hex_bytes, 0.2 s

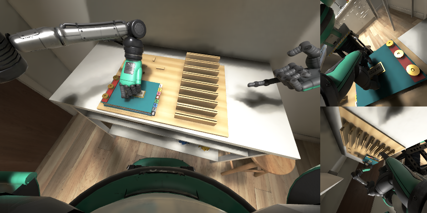R 314 208 263, -90 -27 34, -31 95 -6, 56, tips 17 21 106, 26 143 97, 6 40 64, -10 38 59, -21 38 54. L -122 393 299, -1 100 3, 24 -2 97, 24, tips 16 -20 107, 16 -74 108, 6 -44 74, -10 -41 64, -22 -40 58. Base. Head 1 52. Camera 447, 0 87 49, 100 0 0

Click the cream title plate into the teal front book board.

8008008008008008006BF8008008008008008008008008008008008008008008007EA80679182D824802C03800800800800800800800800800800800800800800800800800800800800
